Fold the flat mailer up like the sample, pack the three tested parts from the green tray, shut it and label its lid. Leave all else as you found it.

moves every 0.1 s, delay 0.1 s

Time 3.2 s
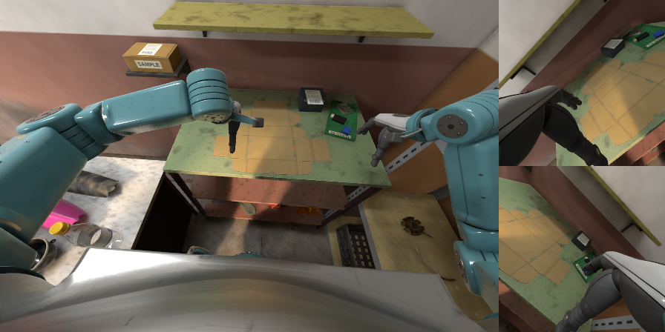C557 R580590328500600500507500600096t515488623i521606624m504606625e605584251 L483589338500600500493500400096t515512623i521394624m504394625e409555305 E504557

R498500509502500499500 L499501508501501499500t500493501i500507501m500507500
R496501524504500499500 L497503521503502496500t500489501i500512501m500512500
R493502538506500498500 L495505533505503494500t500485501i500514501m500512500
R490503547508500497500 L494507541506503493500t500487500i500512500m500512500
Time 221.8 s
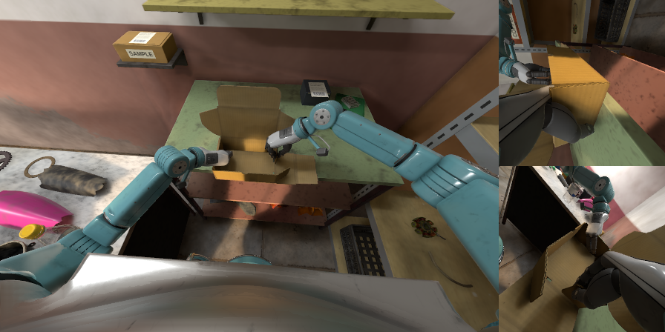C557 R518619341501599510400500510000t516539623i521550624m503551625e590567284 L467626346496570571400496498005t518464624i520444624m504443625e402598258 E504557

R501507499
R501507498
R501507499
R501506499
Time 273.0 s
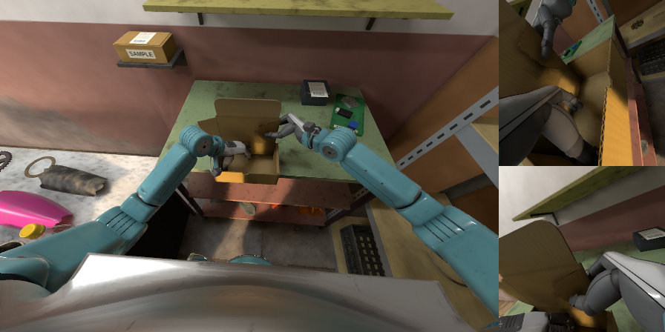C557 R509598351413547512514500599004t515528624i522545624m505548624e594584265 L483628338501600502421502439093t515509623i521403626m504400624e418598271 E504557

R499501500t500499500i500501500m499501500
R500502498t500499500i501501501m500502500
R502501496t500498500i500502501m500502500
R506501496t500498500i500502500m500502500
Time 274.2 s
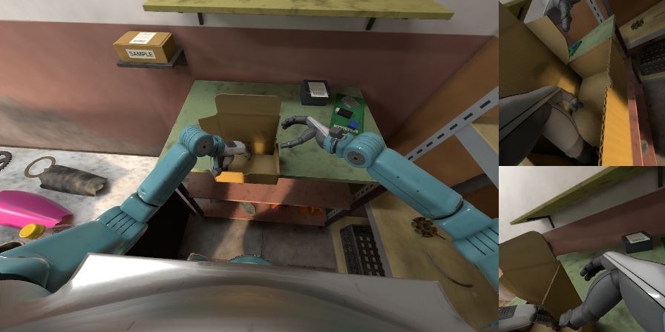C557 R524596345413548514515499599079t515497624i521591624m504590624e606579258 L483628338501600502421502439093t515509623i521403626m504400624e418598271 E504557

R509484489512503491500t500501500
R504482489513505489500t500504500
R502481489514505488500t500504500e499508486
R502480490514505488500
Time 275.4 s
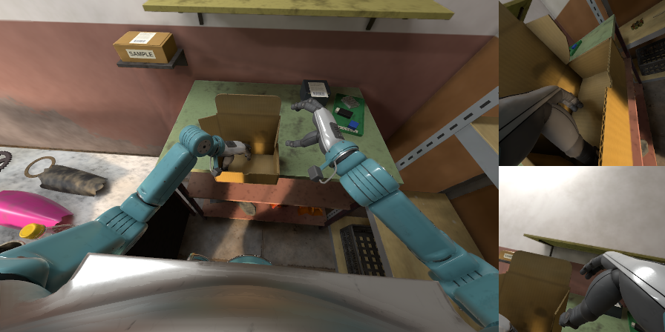C557 R523575333449559563517435575080t515499625i521594626m504595625e598592245 L483628338501600502421502439093t515509623i521403626m504400624e418598271 E504557

R480490496514504488500e476514503
R479492498515504488500e476513503
R479493501515505488500e474512502
R478496504514505488500e473511502
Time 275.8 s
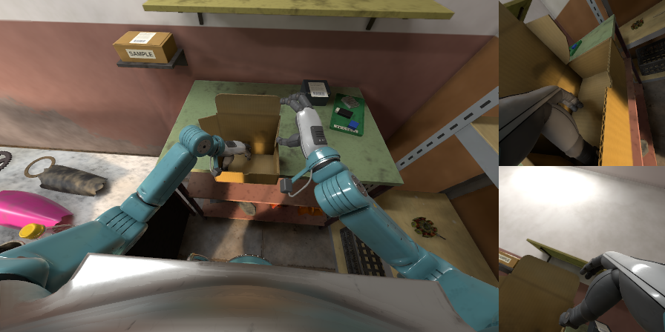C557 R515570332464552578508419558080t515499625i521594626m504595625e587598246 L483628338501600502421502439093t515509623i521403626m504400624e418598271 E504557

R478497506514504489500e474509503
R479498508514504489500e477508503
R481498508513504490500e479506504
R487499506509503493500
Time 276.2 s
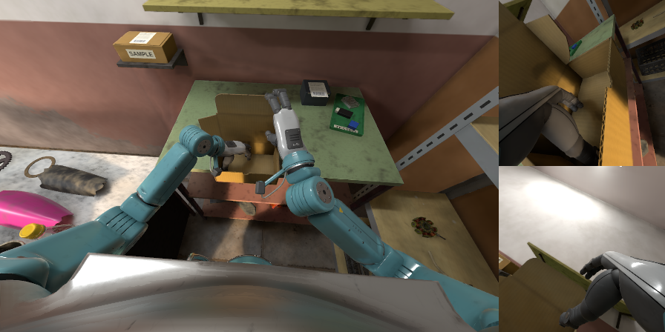C557 R505568335479537590496407537080t515499625i521594626m504595625e574603247 L483628338501600502421502439093t515509623i521403626m504400624e418598271 E504557

R493500504504501496500
hold
R499501502500500500500
hold
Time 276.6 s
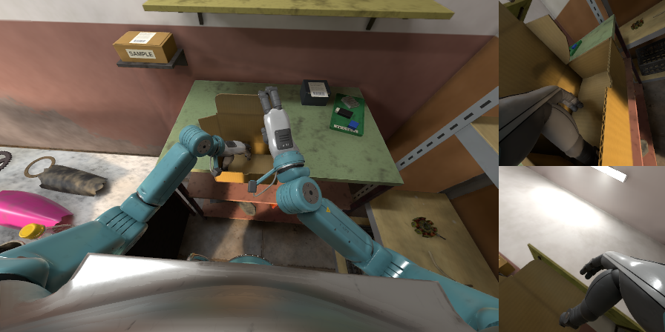C557 R504568336481534592493406534080t515499625i521594626m504595625e572604248 L483628338501600502421502439093t515509623i521403626m504400624e418598271 E504557

hold
hold
hold
R501501502
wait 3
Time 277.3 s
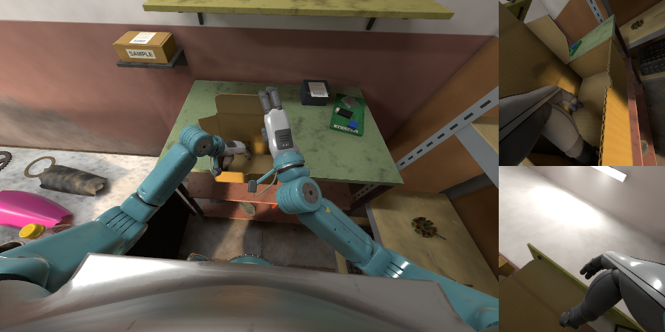C557 R504568336481534592493406534080t515499625i521594626m504595625e572604248 L483628338501600502421502439093t515509623i521403626m504400624e418598271 E504557

R501501506
R501503513
R502506528500501500500
R503510540
R503517540500501500500e495495517
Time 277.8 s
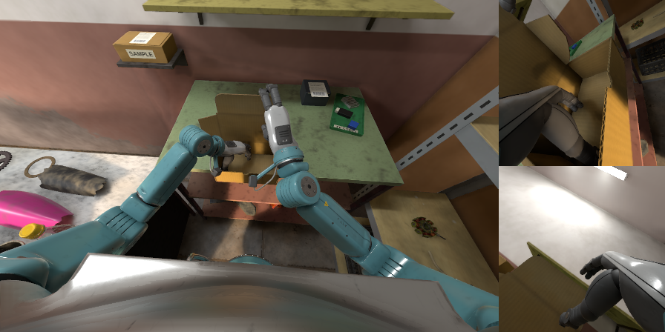C557 R504569341481534592493406534080t515499625i521594626m504595625e571603250 L483628338501600502421502439093t515509623i521403626m504400624e418598271 E504557

R503524534
R503526530
R502526528
R502531524498500499500i500495501
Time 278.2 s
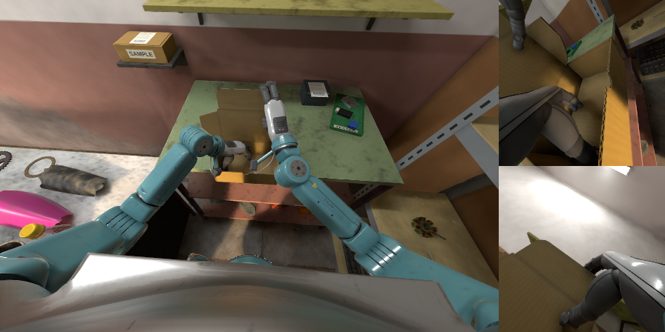C557 R506577358482533593494406533083t516500625i521601624m504595625e567601257 L483628338501600502421502439093t515509623i521403626m504400624e418598271 E504557

R502535518496500499500i500488502
R501535501492500498500t499500500i499487504
R500526485488500497500t500506501i499486504m500496501
R499515475484500497500t499500500i499491502m500499500e513502488
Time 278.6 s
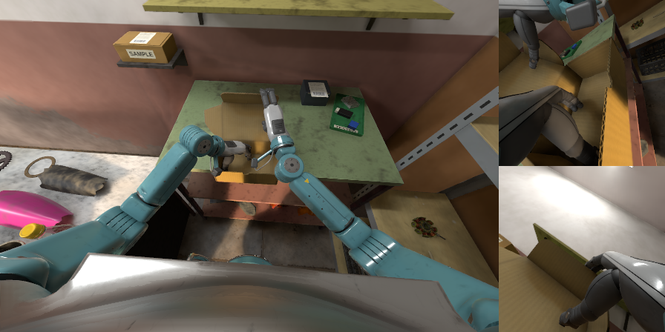C557 R506588361483541590493409540083t515500625i521602624m504595625e567602255 L483628338501600502421502439093t515509623i521403626m504400624e418598271 E504557

R499510473482500496500i500491501e517498495
R499511476481500496500i500493501e515496501
R499512480481500496500
R499510486484500496500t500499500i499493501m500497501
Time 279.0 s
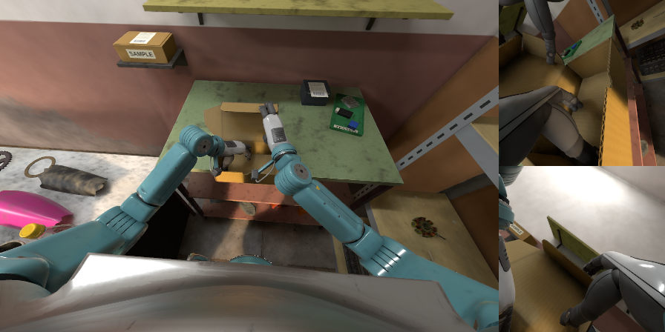C557 R506592351485559579490419558081t515500625i521596625m504596625e572602254 L483628338501600502421502439093t515509623i521403626m504400624e418598271 E504557

R499511489488500497500
R498507484491500498500i500487502m500490501
R498501475491499498500i500485502m500488501
R497495467489499497500i500483502m500487501
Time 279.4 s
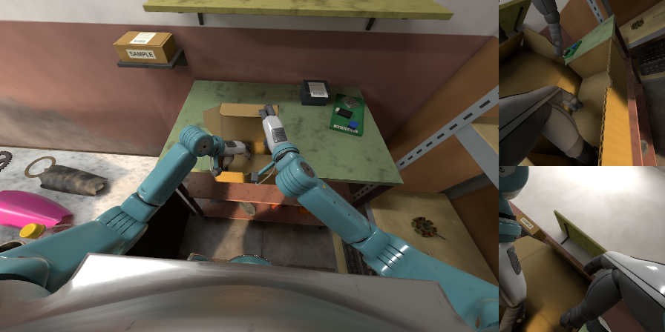C557 R506591343487570570488428569087t515499625i521600624m504601625e573601255 L483628338501600502421502439093t515509623i521403626m504400624e418598271 E504557

R497491463487500497500i500485502m500487501e496501501
R496487462487500497500i500489501
R497484464490499498500i500496500m500493500
R498487473494499499500i500500499
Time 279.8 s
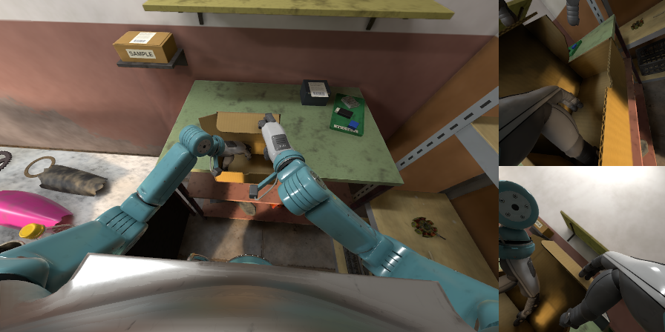C557 R505586329489579561486438577074t515499625i521586626m504590626e571601255 L483628338501600502421502439093t515509623i521403626m504400624e418598271 E504557

R499493485497500499500i500502500m500504500
R499497495i500503500m500506500
Ri500504500m500506500
Ri500504500
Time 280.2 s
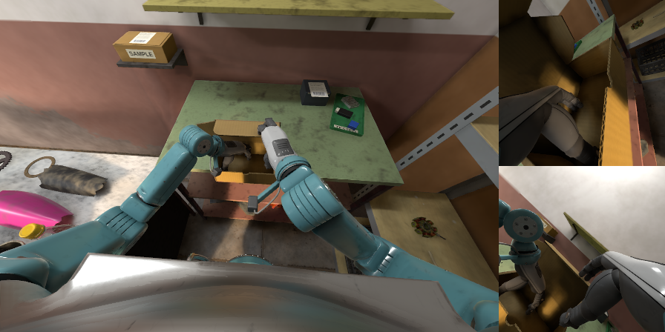C557 R504583321490582556485443580075t515499625i521588626m504591626e568602254 L483628338501600502421502439093t515509623i521403626m504400624e418598271 E504557

Ri500504500m500502500
hold
Ri500502500
R500501502
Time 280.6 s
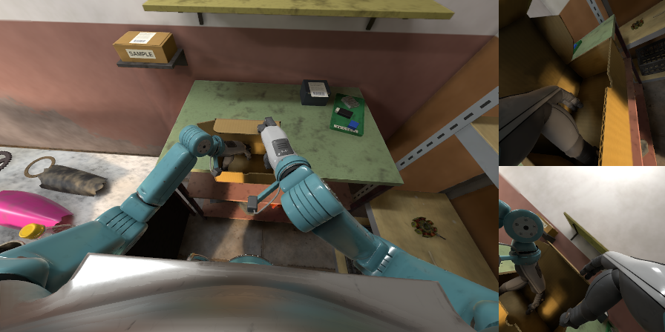C557 R504582321490582556485443581079t515499625i521593626m504594626e568602255 L483628338501600502421502439093t515509623i521403626m504400624e418598271 E504557

R500499504
R501494507i501500499
R502485518
R503477529500499500500e500483534
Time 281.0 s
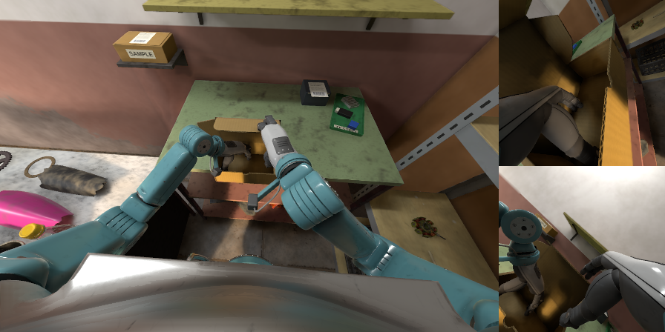C557 R505581322489582556485443580080t515499625i521595626m504594626e567602256 L483628338501600502421502439093t515509623i521403626m504400624e418598271 E504557

R503477536e507476541
R503483539e505478534
R502488539i500500501e500483524
R501490537e498486518
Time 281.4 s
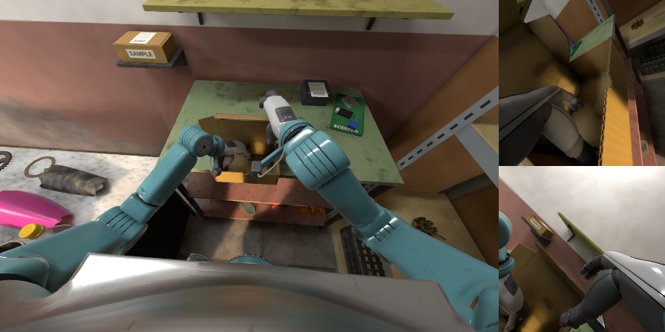C557 R506572337489582556484443580080t515499625i521594625m504594626e568592272 L483628338501600502421502439093t515509623i521403626m504400624e418598271 E504557

R501492534e500485517
R501493529e503485516
R501497514499499500500
R500502494498498500500
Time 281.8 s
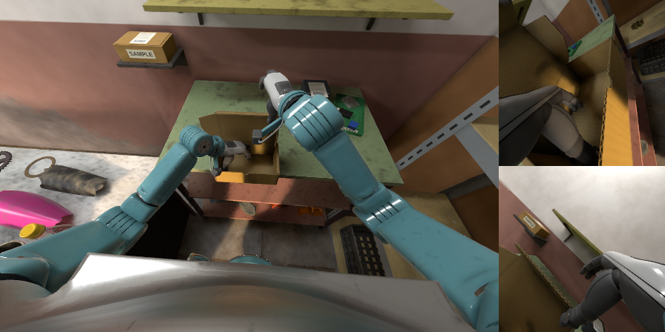C557 R506568349489582556484443581080t515499625i521594626m504594626e568588278 L483628338501600502421502439093t515509623i521403626m504400624e418598271 E504557

R499507473497496499500
R499511458496494499500
R499514454495492498500
R500515457493492498500e513508485
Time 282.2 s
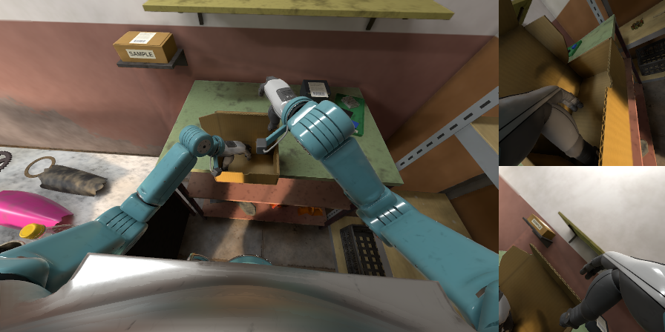C557 R506570339487584552479446582080t515499625i521594626m504594626e571590275 L483628338501600502421502439093t515509623i521403626m504400624e418598271 E504557

R501519469491490496500
R502523481489488495500
R504525489488487494500
R504526492487487494500
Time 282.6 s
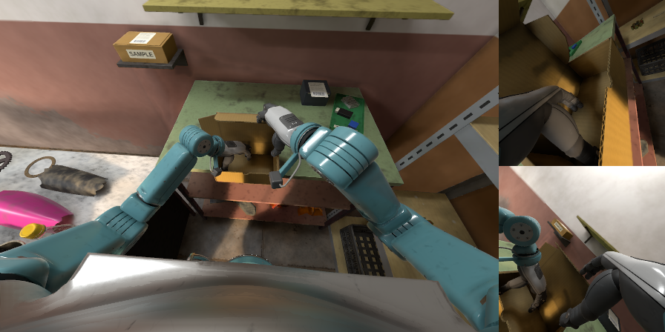C557 R506578324484590540464457583080t515499625i521595626m504594626e577592270 L483628338501600502421502439093t515509623i521403626m504400624e418598271 E504557

R504526493488487494500
R504525494489488494500
R503518496491492496500
R502512499494496498500m500498500
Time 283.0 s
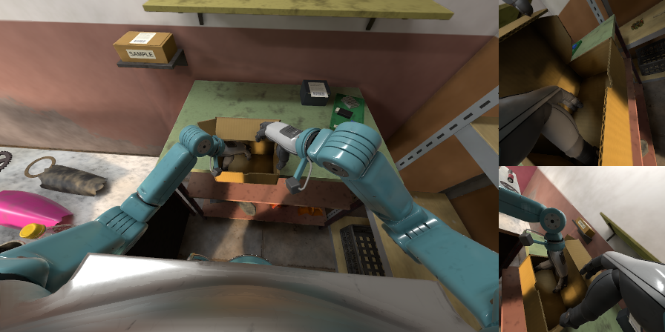C557 R508588320487597522446474580081t515499625i521594626m504596625e583590268 L483628338501600502421502439093t515509623i521403626m504400624e418598271 E504557

R500505501
hold
hold
hold
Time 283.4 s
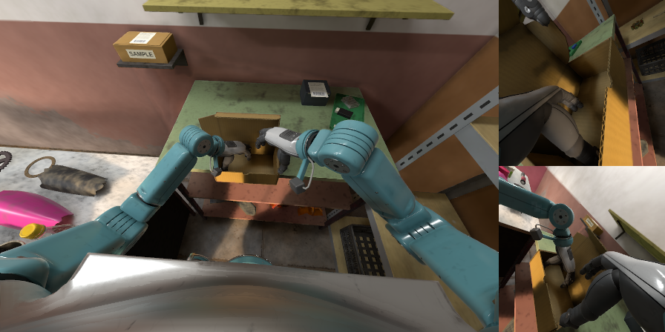C557 R509591319488598517442479579080t515499625i521594626m504594625e584590268 L483628338501600502421502439093t515509623i521403626m504400624e418598271 E504557

R500502502499499499500t500497499i500503499m500503500 L497514498
R500505502498498499500t500496499m500504500 L498512498
R499507502498498499500t500497500i500503500 L498508498
R499507502498497498500m500502500 L499504499
